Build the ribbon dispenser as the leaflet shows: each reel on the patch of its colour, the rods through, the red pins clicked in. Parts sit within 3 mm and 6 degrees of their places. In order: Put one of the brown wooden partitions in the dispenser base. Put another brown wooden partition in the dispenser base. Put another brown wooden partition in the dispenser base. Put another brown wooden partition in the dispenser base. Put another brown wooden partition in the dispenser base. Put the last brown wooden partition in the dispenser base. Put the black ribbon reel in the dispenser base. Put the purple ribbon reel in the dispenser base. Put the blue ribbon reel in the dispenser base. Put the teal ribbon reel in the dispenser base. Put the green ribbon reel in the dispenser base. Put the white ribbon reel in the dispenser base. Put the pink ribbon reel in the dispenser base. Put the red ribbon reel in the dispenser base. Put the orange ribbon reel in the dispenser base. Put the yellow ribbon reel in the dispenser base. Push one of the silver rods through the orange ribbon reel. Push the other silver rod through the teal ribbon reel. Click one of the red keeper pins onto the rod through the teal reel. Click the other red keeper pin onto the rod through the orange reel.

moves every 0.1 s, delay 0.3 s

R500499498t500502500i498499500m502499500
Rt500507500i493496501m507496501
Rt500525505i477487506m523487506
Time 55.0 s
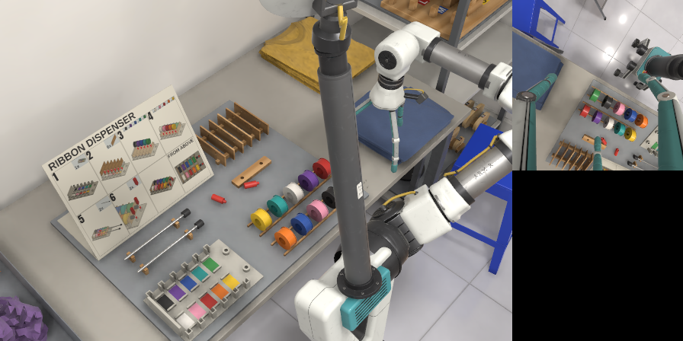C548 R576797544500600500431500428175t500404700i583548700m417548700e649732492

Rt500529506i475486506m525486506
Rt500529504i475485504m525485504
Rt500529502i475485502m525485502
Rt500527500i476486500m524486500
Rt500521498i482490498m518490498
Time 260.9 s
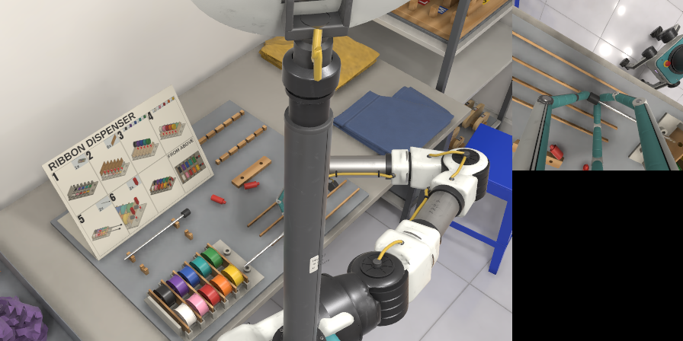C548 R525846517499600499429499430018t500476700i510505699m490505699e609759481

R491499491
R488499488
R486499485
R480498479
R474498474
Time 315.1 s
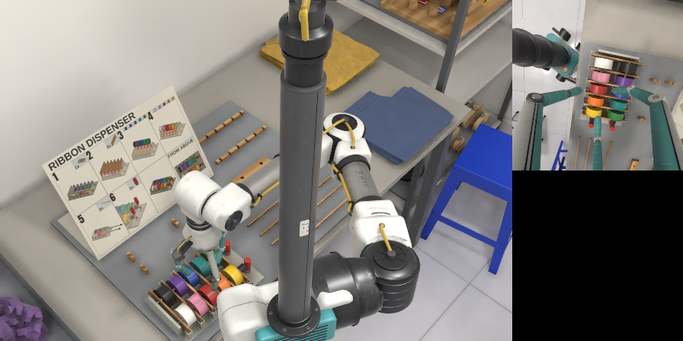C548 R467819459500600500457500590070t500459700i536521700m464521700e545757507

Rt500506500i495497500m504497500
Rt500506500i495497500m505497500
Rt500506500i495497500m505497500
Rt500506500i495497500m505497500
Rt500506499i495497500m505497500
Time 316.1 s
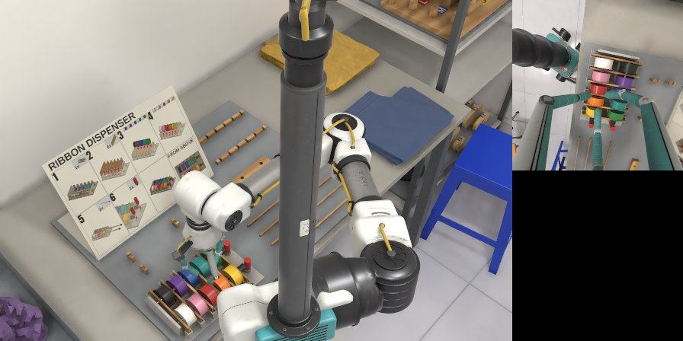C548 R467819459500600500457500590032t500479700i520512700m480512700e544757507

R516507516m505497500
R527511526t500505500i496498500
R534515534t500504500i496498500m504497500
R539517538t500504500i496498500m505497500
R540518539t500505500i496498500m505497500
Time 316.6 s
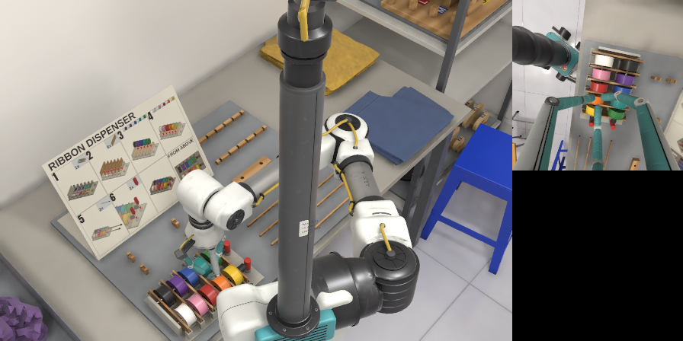C548 R469820461500600500457500590013t500489699i511506699m488507700e548757507

R538522537t500505500i496498500m505497500
R533526532i496497500m505497500
R522529522t500502499i499499499m503498499
R511528511t500506497i494496497m508495496
R503520503t500507498
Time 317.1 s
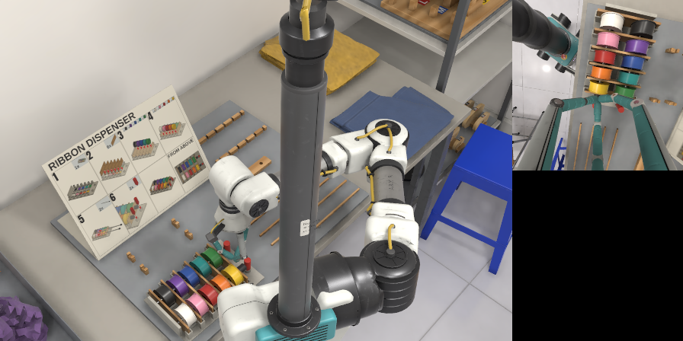C548 R485827477499600500457500590000t500495700i506504700m494504700e572762505

Ri494496498
Ri494496498
Rm507495497
hold
hold
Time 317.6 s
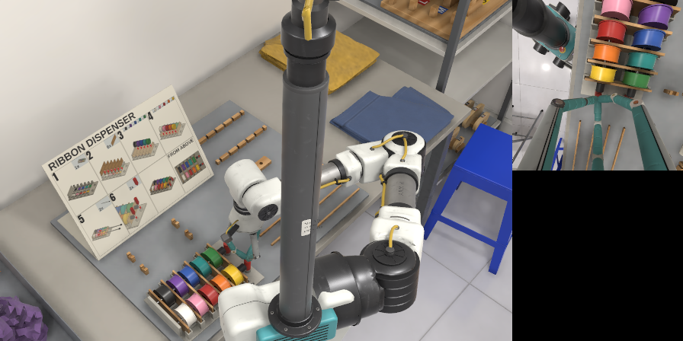C548 R491837483500600500457500590000t500496700i506504699m495504700e580767503

R500503499t500505498m506496497
R500507499
R500507499
R498505498
R498503498
R498506498t500519491i476486488m524486487
R499508498t500534482i459476474m542476473
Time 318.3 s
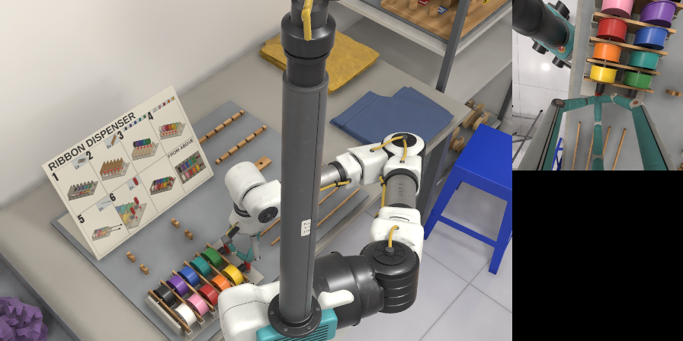C548 R491839483500600500457500590000t500496700i505504700m495504700e580768502

R500509498t500542476i451471464m551470463
R500509498m550470464
hold
hold
R500499499t500539478i453471466m548471466
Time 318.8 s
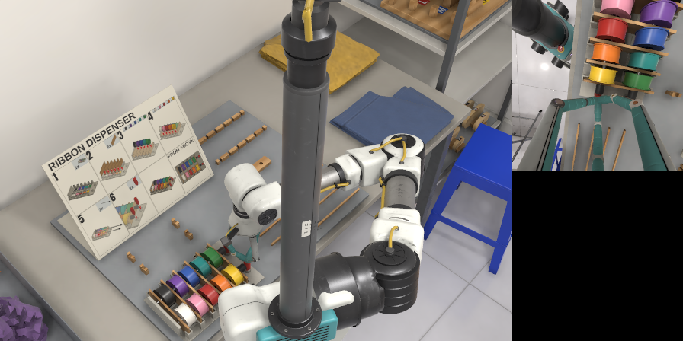C548 R491840483499600500457499590000t500498698i504503698m496503698e580769502

R500489499t500521488i470481481m531481481
R500476499t500485500i506502498m494502498e501483503
R499463498t500468502i533517501m467518501
R499451498t500460503i536521502m464521502
R499445498t500472501
R499447498
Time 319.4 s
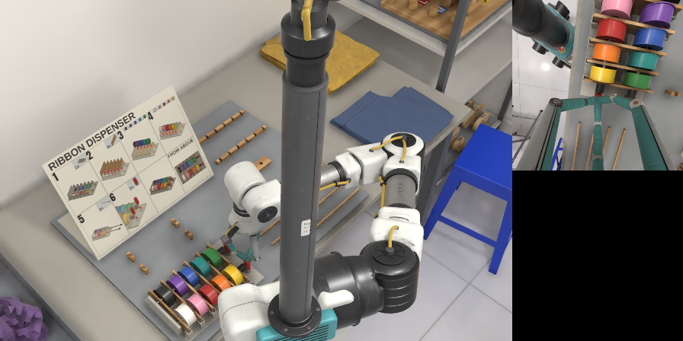C548 R491837483500600500457500590000t500494697i504502697m496502697e580767503

R500456498
R499472498
R499486499500500499500
hold
hold
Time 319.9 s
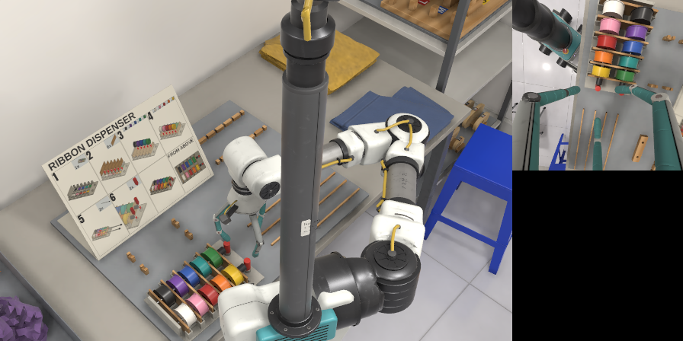C548 R491817482499600500457500590080t500454699i540523699m460523699e579755505

hold
hold
hold
hold
hold
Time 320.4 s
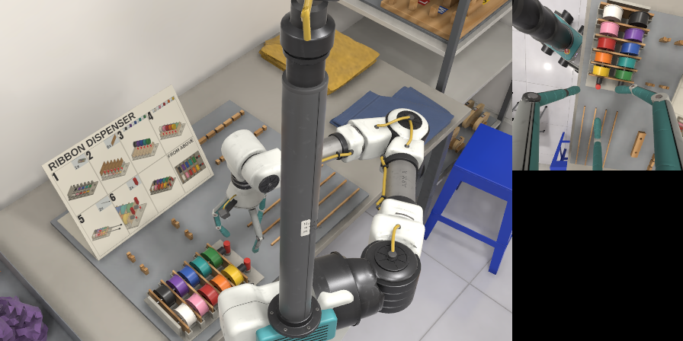C548 R491814483500600500457500590080t500454699i540523699m460523699e578753505

hold
hold
hold
hold
hold
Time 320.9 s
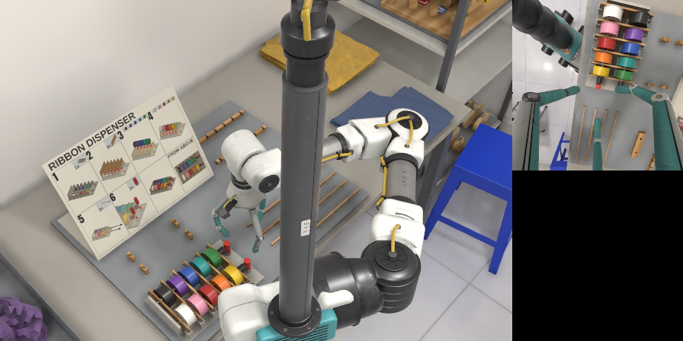C548 R491814483500600500457500590080t500454699i540523699m460523699e578753505

done
